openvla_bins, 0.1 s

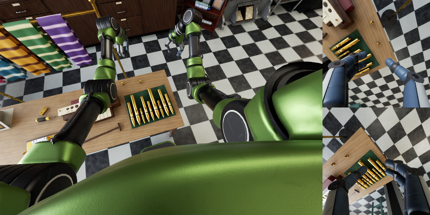R 86 -370 821, 0 38 93, 96 27 -11, 39, tips 0 -29 145, 12 27 147, -12 27 147. L -240 -375 827, 0 37 93, 29 -89 36, 40, tips 0 29 146, 12 -28 147, -12 -28 147. Base. Head -16 68. Camera 1016, 0 -37 -93

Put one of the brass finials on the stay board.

129 128 128 128 128 128 81 128 128 128 128 128 128 128 128 128 129 128 128 128 127 128 81 128 128 128 128 128 128 128 128 128 131 140 128 128 128
